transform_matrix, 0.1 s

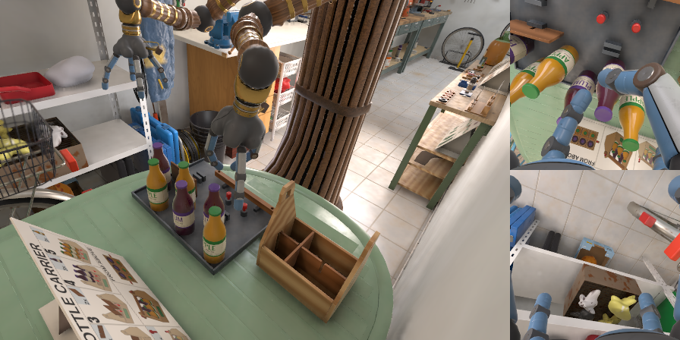R 695 -332 942, 8 6 -100, 98 -21 6, 195, tips 0 -110 179, 109 0 179, 0 109 179, -109 0 179. L 676 267 932, 7 -22 -97, -91 39 -16, 18, tips 0 19 178, 146 0 157, 0 -19 179, -146 0 157. Base. Camera 1031 762 1384, -54 -59 -60, -78 62 10
right matrix: 0.205 0.976 0.078 0.695 0.976 -0.209 0.056 -0.332 0.070 0.065 -0.995 0.942; gripper: 0.195; thumb: 0.000 -0.110 0.179; index: 0.109 0.000 0.179; middle: 0.000 0.109 0.179; ring: -0.109 0.000 0.179
left matrix: -0.418 -0.905 0.072 0.676 -0.892 0.395 -0.219 0.267 0.170 -0.156 -0.973 0.932; gripper: 0.018; thumb: 0.000 0.019 0.178; index: 0.146 0.000 0.157; middle: 0.000 -0.019 0.179; ring: -0.146 0.000 0.157
base: 0.000 0.000 0.000

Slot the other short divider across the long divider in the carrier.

right matrix: 0.204 0.976 0.080 0.695 0.976 -0.209 0.054 -0.332 0.070 0.067 -0.995 0.942
left matrix: -0.274 -0.955 0.110 0.670 -0.941 0.243 -0.234 0.218 0.197 -0.167 -0.966 0.918; gripper: 0.019; index: 0.145 0.000 0.157; middle: 0.000 -0.019 0.178
